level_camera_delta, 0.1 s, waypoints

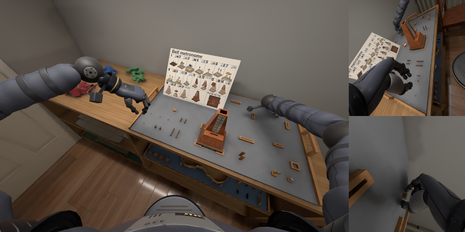R 631 563 491, 66 71 -26, 37 0 93, 15, tips 15 26 124, 15 68 126, 7 43 74, -10 40 66, -21 39 59. L -146 383 348, 0 100 0, -97 0 -25, 13, tips 15 -33 124, 24 -60 125, 6 -61 126, -10 -40 66, -22 -39 60. Base. Head 0 50. Camera 1410, 0 77 64, 100 0 0

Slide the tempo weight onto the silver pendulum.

R501499499500501500492t500505500i500493500m500500500r500500499l500500499 L500500500500500500499t500500500i500500500m500500500r500500499l500500500 B500500500 E501500
